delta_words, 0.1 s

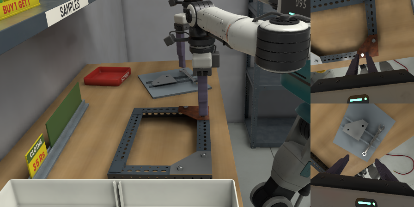R 110 369 1177, 0 100 0, 79 0 62, 102. L 104 417 879, 0 100 0, 12 0 99, 26. Base. Camera 478, -3 41 91, 100 7 0

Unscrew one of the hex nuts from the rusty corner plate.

R right 0 L down 11 away 1 tipaway 0
